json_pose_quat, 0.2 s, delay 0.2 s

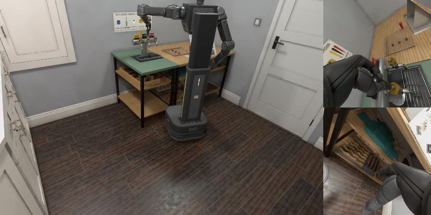R 163 -299 660, -7 -18 -98, 99 13 -10, 81, tips 13 -10 103, 18 89 104, 3 90 105, -11 90 102, -24 88 86. L 567 343 1081, 0 0 -100, -76 65 0, 14, tips 14 -24 104, 19 -43 102, 5 -58 106, -8 -36 47, -18 -35 43. Base. Camera -1662 829 1515, 80 -25 -55, -27 -96 5
{"right": {"position": [0.163, -0.299, 0.660], "rotation": [0.034, 0.651, 0.752, -0.094], "gripper": 0.081, "thumb": [0.013, -0.010, 0.103], "index": [0.018, 0.089, 0.104], "middle": [0.003, 0.090, 0.105], "ring": [-0.011, 0.090, 0.102], "little": [-0.024, 0.088, 0.086]}, "left": {"position": [0.567, 0.343, 1.081], "rotation": [0.000, -0.420, 0.908, -0.002], "gripper": 0.014, "thumb": [0.014, -0.024, 0.104], "index": [0.019, -0.043, 0.102], "middle": [0.005, -0.058, 0.106], "ring": [-0.008, -0.036, 0.047], "little": [-0.018, -0.035, 0.043]}, "base": [0.000, 0.000, 0.000]}

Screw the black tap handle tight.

{"left": {"position": [0.568, 0.344, 1.080], "rotation": [0.000, -0.421, 0.907, -0.002], "gripper": 0.039, "thumb": [0.012, -0.012, 0.104], "index": [0.020, -0.066, 0.105], "middle": [0.005, -0.065, 0.106], "ring": [-0.008, -0.035, 0.050], "little": [-0.018, -0.034, 0.045]}}
